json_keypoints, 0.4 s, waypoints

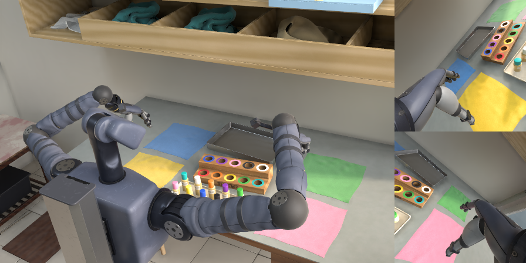R 469 -391 257, 0 1 -100, 100 0 0, 96, tips 15 -12 123, 23 106 124, 6 106 125, -10 40 67, -21 39 60. L 470 260 222, 0 0 -100, -94 34 0, 96, tips 15 12 123, 21 -106 124, 4 -106 125, -13 -107 122, -28 -104 102. Base. Camera -686 -818 1128, 71 48 -52, 51 -85 -10
{"right": {"points": [469.2, -391.7, 377.2, 411.0, -390.6, 257.3, 527.0, -390.7, 257.1], "thumb": [15.0, -12.3, 123.0], "index": [23.2, 105.5, 124.3], "middle": [6.1, 106.3, 125.3], "ring": [-9.9, 40.0, 66.6], "little": [-21.1, 39.0, 59.9]}, "left": {"points": [470.1, 260.8, 341.9, 415.6, 280.2, 221.9, 524.6, 240.5, 222.0], "thumb": [15.1, 12.0, 123.1], "index": [21.1, -105.7, 124.2], "middle": [4.0, -106.2, 125.3], "ring": [-12.5, -106.9, 121.6], "little": [-28.1, -104.4, 102.2]}, "base": [0.0, 0.0, 0.000]}

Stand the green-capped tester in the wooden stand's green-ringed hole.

{"right": {"points": [455.6, -409.3, 363.8, 397.8, -403.2, 243.8, 513.8, -402.2, 244.1], "thumb": [14.9, -12.0, 123.1], "index": [23.1, 105.6, 124.3], "middle": [5.9, 106.3, 125.3], "ring": [-9.9, 40.2, 66.2], "little": [-21.4, 39.1, 60.1]}, "left": {"points": [470.0, 260.4, 342.1, 415.5, 279.9, 222.0, 524.5, 240.2, 222.1]}}
